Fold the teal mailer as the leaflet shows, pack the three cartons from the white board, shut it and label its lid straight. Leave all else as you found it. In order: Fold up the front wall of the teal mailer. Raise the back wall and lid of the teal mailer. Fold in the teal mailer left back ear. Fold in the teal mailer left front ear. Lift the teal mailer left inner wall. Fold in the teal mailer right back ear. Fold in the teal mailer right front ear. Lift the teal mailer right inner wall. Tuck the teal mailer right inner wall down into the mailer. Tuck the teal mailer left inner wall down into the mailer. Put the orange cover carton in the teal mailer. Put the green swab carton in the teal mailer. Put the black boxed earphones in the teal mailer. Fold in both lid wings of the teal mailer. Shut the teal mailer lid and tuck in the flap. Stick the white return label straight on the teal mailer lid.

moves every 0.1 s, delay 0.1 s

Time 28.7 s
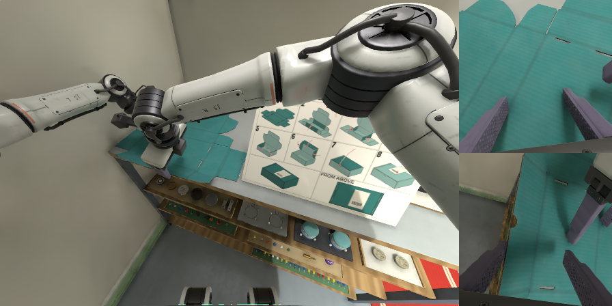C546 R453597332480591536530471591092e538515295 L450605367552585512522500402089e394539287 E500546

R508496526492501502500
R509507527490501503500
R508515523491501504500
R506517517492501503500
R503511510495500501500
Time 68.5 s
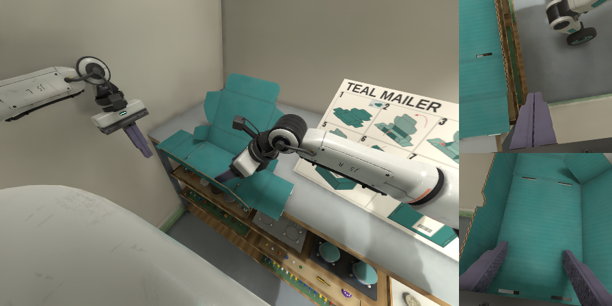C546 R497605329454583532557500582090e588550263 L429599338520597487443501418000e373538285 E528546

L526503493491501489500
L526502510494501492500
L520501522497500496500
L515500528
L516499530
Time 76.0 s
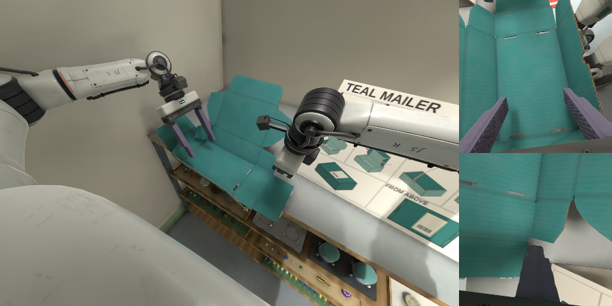C546 R540598324508595530556470577000e595530258 L477594345540587470441499419090e395535313 E528546

R513502539504500497500 L501524499
R496501533507496511500 L499512500500500500500
R482500525509492522500 L499511500
R477501508505493523500 L499512500
R475502491500496519500
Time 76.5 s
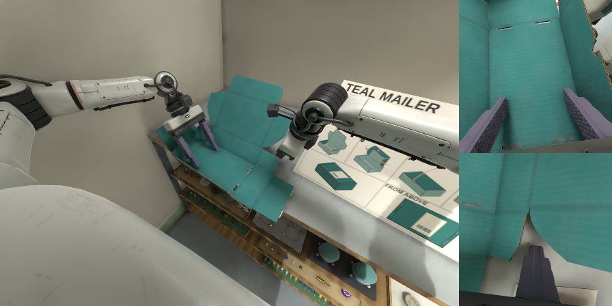C546 R543600342495592539556470577000e594534260 L479605344541586470441500419090e396538314 E528546

R478501481499498511500
R483500474
R481503470502499498500
R480501473507500495500
R473500480511499498500
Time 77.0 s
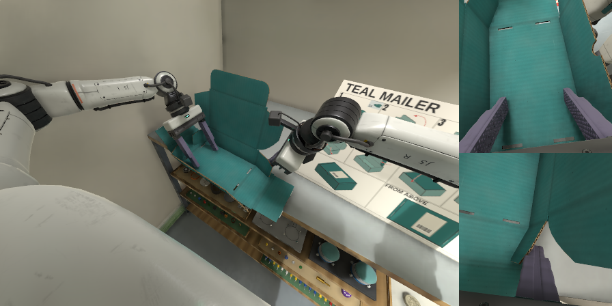C546 R532599330484589542557474578000e601538255 L479605344541586470441500419090e396538314 E528546

R467499489512497502500e498502502
R465500500512495503500
R466500510512495503500
R473501518507497502500
R482501525
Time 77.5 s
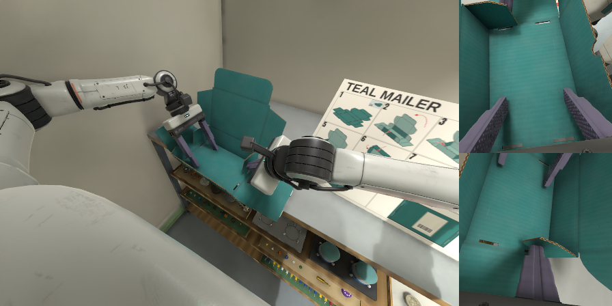C546 R515598328479577560553458573000e598540257 L479604344541586470441500419090e396538314 E528546

R490501526
R496502523500500501500
R499501515
R500501504
R503500486
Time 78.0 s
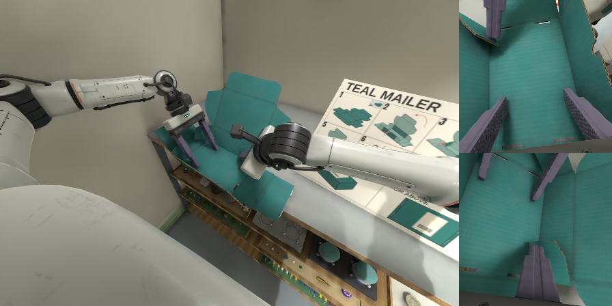C546 R511598338478577560553458573000e591541262 L479604344541586470441500419090e396538314 E528546

R508500472
R517500472496501499500
R525501478492502498500e518488487
R531502488490503497500
R532502491488503498500
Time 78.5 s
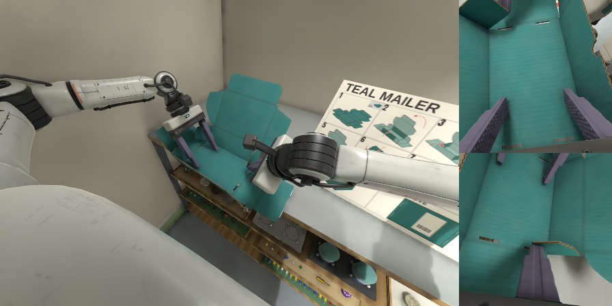C546 R519599326481581555554462575000e599540257 L479605344541586470441500419090e396539314 E528546

R521500470485502504500
R505497446483501511500
R490499436483500514500
R478501438484499513500e514506484
R473504445490499508500
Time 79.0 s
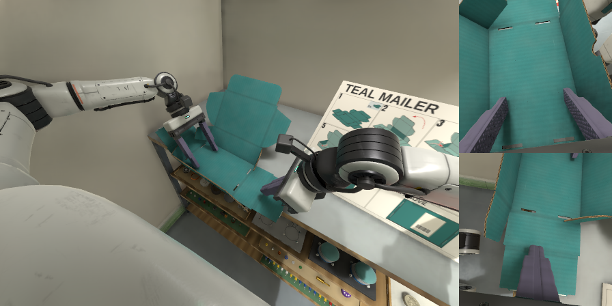C546 R525598306471589534559488580000e610539246 L479605344541586470441500419090e396538314 E528546

R472507454
R469506464498500500500
R466502476499500501500
R466500495501500503500
R471501512503500506500
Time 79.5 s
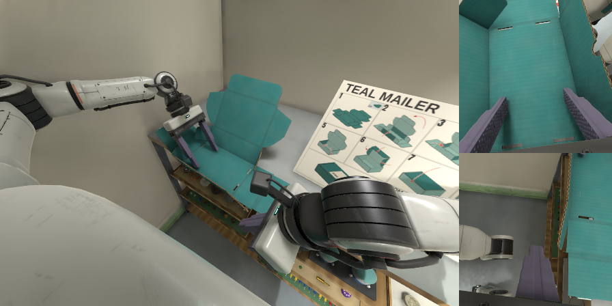C546 R506599282464589527559499581000e606540250 L479605344541586470441500419090e396538314 E528546

R486502523504500506500
R502502528503500505500e506504494
R514501527
R521499524
R523498526
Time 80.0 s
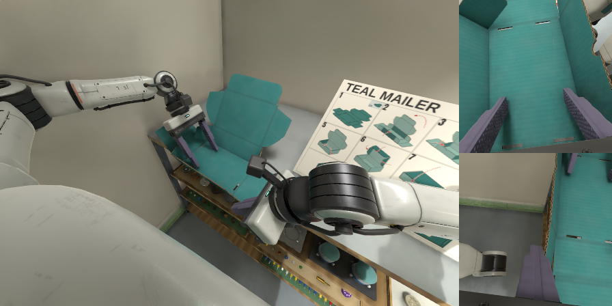C546 R505599294457585531559500581000e604543252 L479605344541586470441500419090e396538314 E528546

R521499529
R512499533
R502499536
R490499534
R483500529501500500500
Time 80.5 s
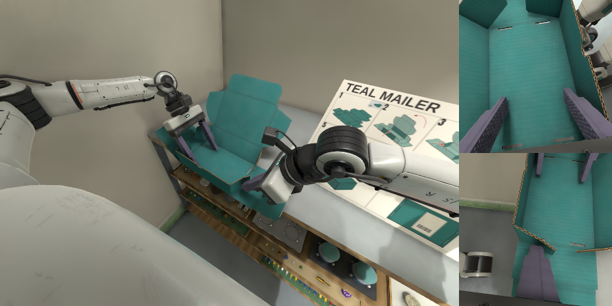C546 R511598311457585530559501581000e605543251 L479605344541586470441500419090e396538314 E528546

R477500521
R474501512
R474501505
R477502499
R486502499
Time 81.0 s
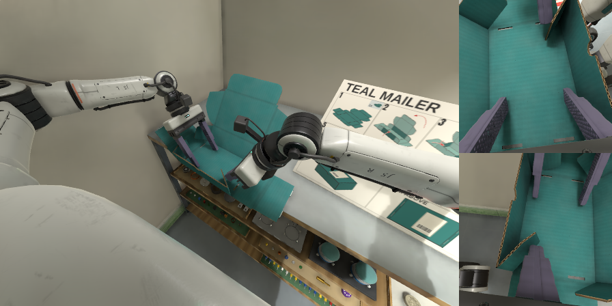C546 R499598318457585531559500581000e593543261 L479605344541586470441500419090e396538314 E528546

R498501500
R516500502
R530500501
R532501493e526497481
R527501484
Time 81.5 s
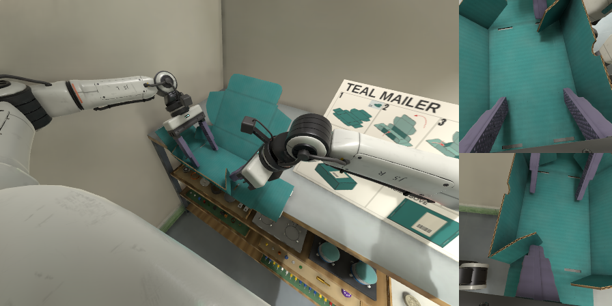C546 R504598317457585532559500581000e596543259 L479605344541586470441500419090e396538314 E528546

R520501477
R516500473
R522488479
R529476488
R520482495
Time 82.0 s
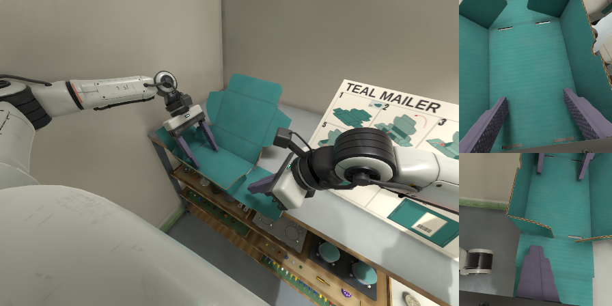C546 R515596306457584532559499581000e609541247 L479605344541586470441500419090e396538314 E528546

hold
R500500502
hold
hold
hold
R500501503
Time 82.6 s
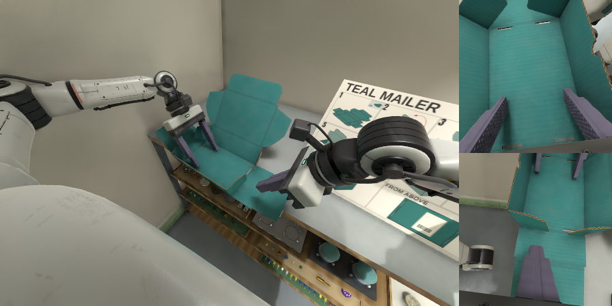C546 R520591304457585531559500581000e612539243 L479605344541586470441500419090e396538314 E528546

R499502503
R499502502
hold
hold
R508504488492517507524
R516508475484534513500
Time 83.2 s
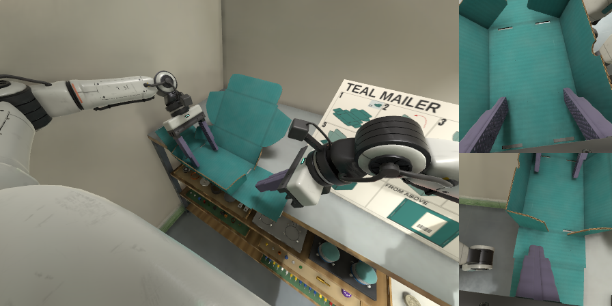C546 R520591305457585531559500581000e612539243 L479605344541586470441500419090e396538314 E528546

R520509472481539515500
R519511474481539516500
R520515477481539516500e516508465
R522518480480539516500
R522521483480539516500
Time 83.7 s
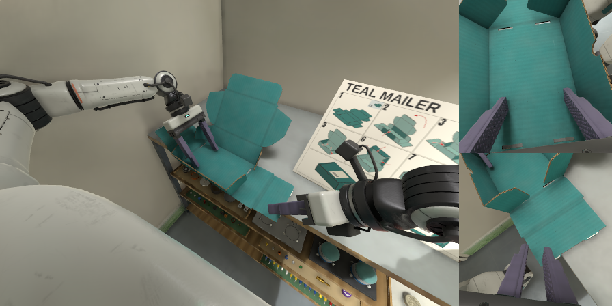C546 R530597290457583534590540518024e622544226 L479605344541586470441500419090e396538314 E528546

R520525487482537515500
R510535497485529512500
R499540507490520508500
R493525509495510503500
R493504507
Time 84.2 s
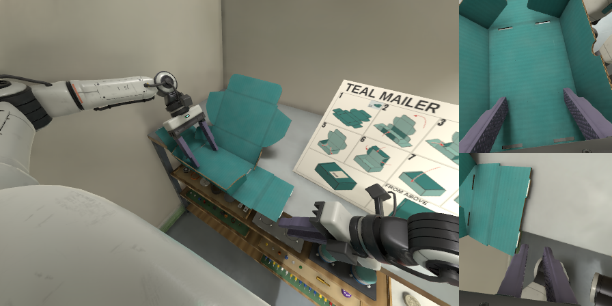C546 R537613286457583536569556454024e624555214 L479605344541586470441500419090e396538314 E528546

R496488505
R497479503500500500500e501486507
R494469505
R490462509
R483458514502502498500
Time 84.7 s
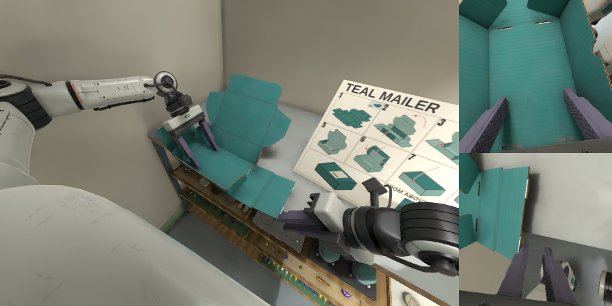C546 R534606288457583536567556451023e623551219 L479605344541586470441500419090e396538314 E528546

R478460518505504496500
R474466523506504496500
R474473528506505496500e478480542
R477480533506505496500
R481487535506505496500
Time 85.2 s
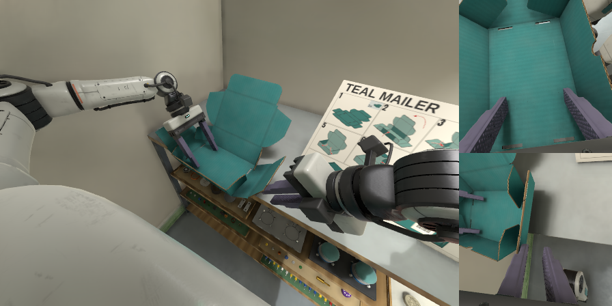C546 R523586298465582545567556451024e615541239 L479605344541586470441500419090e396538314 E528546

R482493533506505496500
R482496530505504497500
R483499524503502498500
R488501515
R507502498500500500500
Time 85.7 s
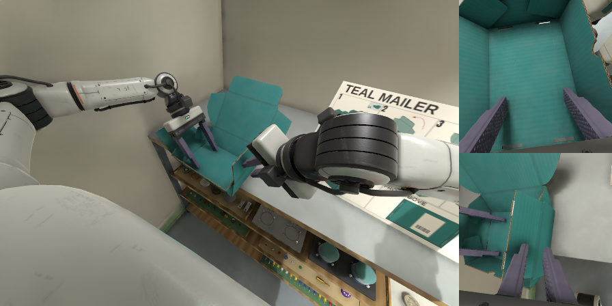C546 R512582314474580555567555451024e601537255 L479606344541586470441500419090e396538314 E528546

R527504482499499502500e529502474
R536511473496497503500
R535518472494495504500
R532527475494495504500
R528531478495496503500
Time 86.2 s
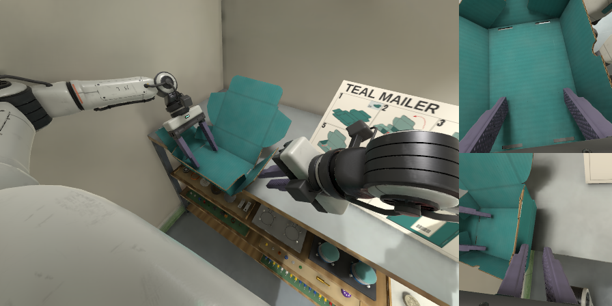C546 R525586305469581550567556451024e614540241 L479605344541586470441500419090e396538314 E528546

R516521487497498502500
R505508496
hold
hold
L499489501502500503512
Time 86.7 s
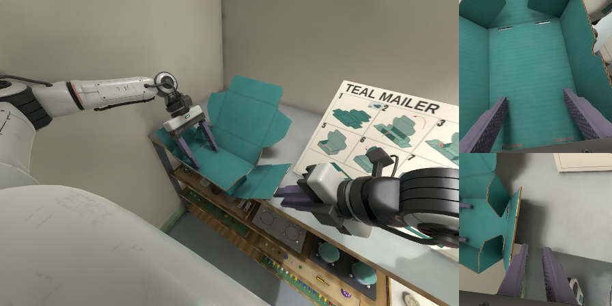C546 R533594299465582546567556451024e620546229 L479605344541586470441500419090e396538314 E528546

L498467502504500504500
L497449505505500503500
L491449509505500504500
L483460519504500504500
L476475527504500504500
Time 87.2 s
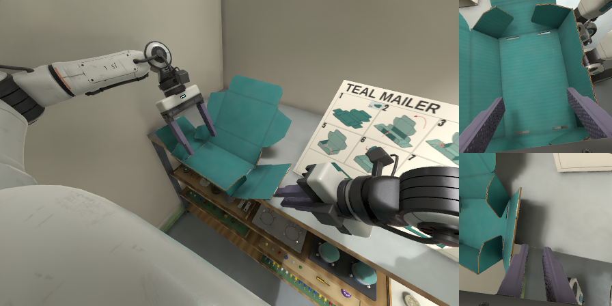C546 R533594298465582545567556451024e620546229 L477587346536590476441502419102e396533313 E528546

L474498529504500503500e502494501
L477518526503500503500
L486522516
L495518505
L499510501
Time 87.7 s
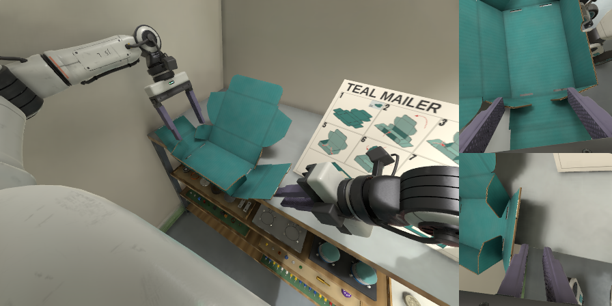C546 R533594298465582545567556451024e620546229 L465586358531593481441503419102e397532314 E528546

hold
R500501501
hold
hold
R490490509502501499500e493492515 L500508494499500501462
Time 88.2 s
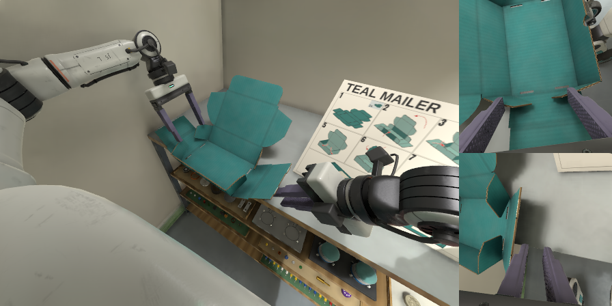C546 R532594299465582545567556451024e620546229 L465588359532593482442505419102e396532313 E528546

R480480517504503497500e483485532 L500511491
R476481520504504496500e480487536 L500514491
R477488520504503497500e477491533 L501517493
R485494514 L501515496
R495498506501501500500
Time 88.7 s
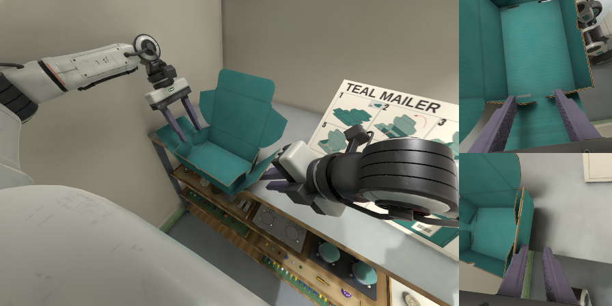C546 R523587307471581552567555451024e612540244 L465589357533593483442506419063e394533312 E528546

hold
hold
R500501501
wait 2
R492500507500501499500 L500515497498500502463
R484499513501501499500 L499518495
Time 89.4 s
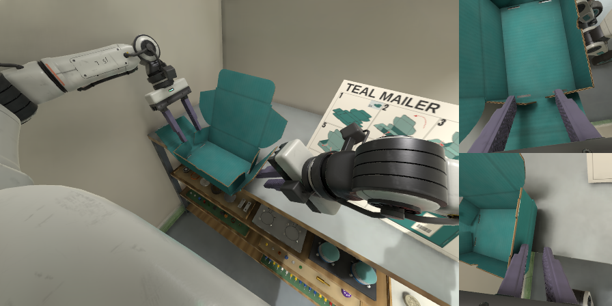C546 R522586308472580553567556451024e611540245 L465589357533593483442506419062e394533312 E528546

R483500514501501499500 L499520494
R487502512501502499500 L499521495497501503500
R493502508 L499519496
hold
hold
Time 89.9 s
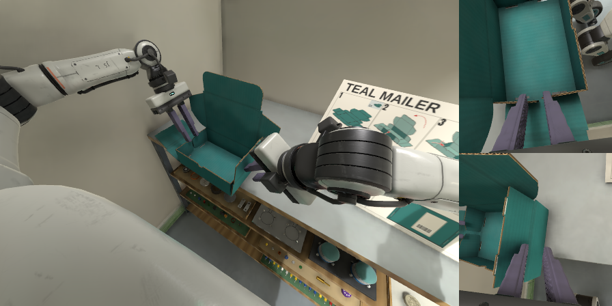C546 R515586313475580555567555450024e603540253 L466592356533593483441506419025e393534311 E528546

hold
hold
R494502507
R488504513500499500500
R489506513
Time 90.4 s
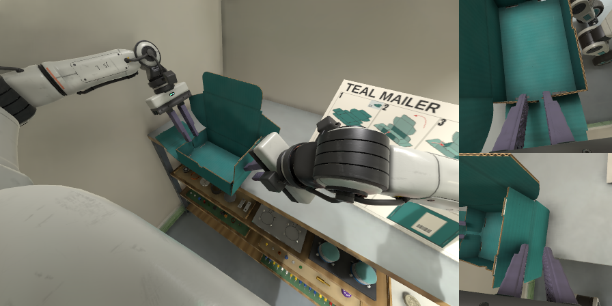C546 R514586314474579555567556451024e602540254 L466592356533593483442507419025e393534311 E528546

R493507510
R493507510498501497500
R491508511495501493500
R492509509494500491500
R496511505493500490500
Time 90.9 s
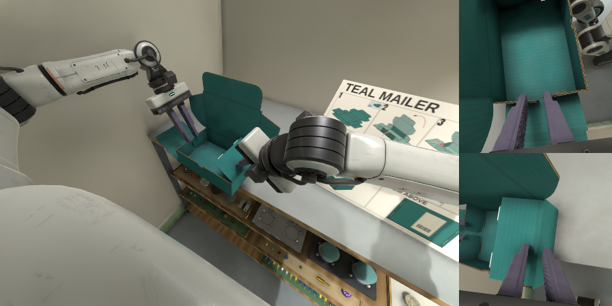C546 R509588318476582553569552450023e594539260 L466592356533593484442507419025e393534312 E528546

R498513503491500488500
R498517503490501487500
R498519503490501487500
R499521502491500487500
R499523501491499488500
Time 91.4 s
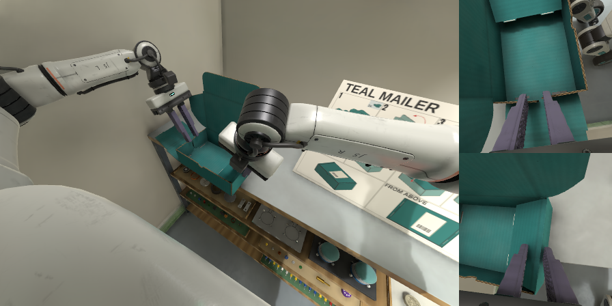C546 R508593320498593538578525443026e579533268 L466592356533593484442507419025e393534312 E528546

R499523501492500490500
R500521501493500491500
R500518501494500492500
R500512501
R500509501
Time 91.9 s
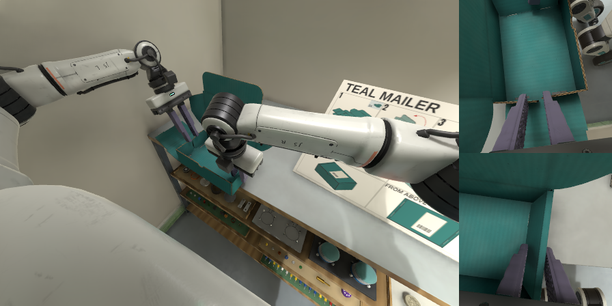C546 R508601320517596524581501441026e564533272 L466592356533593484442507419025e393534312 E528546

hold
hold
R502505499499500499490
R504505498499500499490
R505505497499500499490
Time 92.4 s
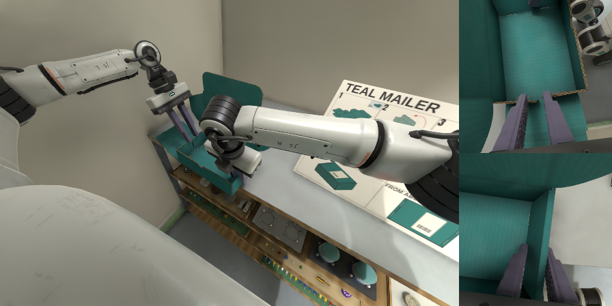C546 R508602320517596524581501441026e564534272 L466592356533593484442507419025e393534311 E528546

R505505497
R505505497498500498490
R505505498498500498490 L498510497
R504505498498500497490 L498501497
R504505498 L499490497
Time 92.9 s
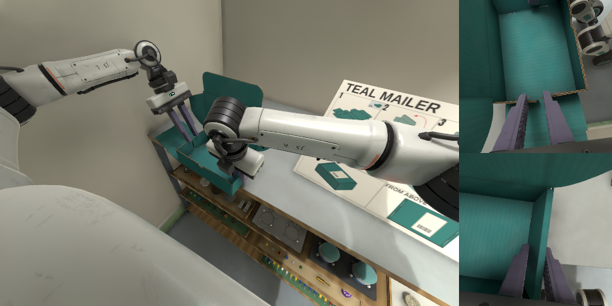C546 R508602320515596526581503441022e566534272 L466592356533593483442506419025e393534311 E528546

L503476495
L507467494
L506478496
hold
hold
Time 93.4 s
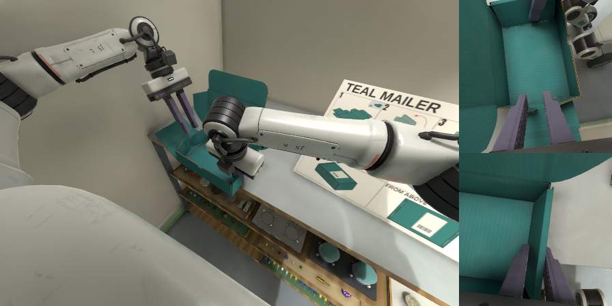C546 R508601319515596525581503441022e566534272 L467581353531593481441503419025e395531313 E528546

hold
hold
hold
hold
L500500500
hold
hold
L500501500
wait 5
R502503500498500498510
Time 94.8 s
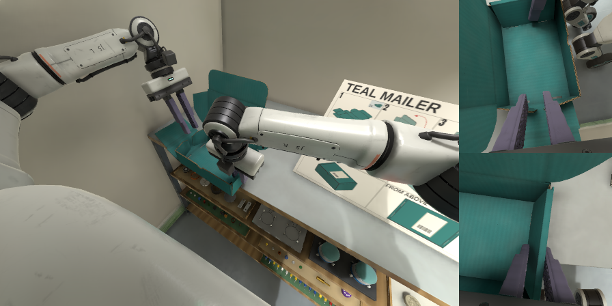C546 R508601319515596525581503441021e566534272 L467581353531593481441503419025e395531313 E528546

R501502502
R500502502
R499503501
R500505501
R501506500
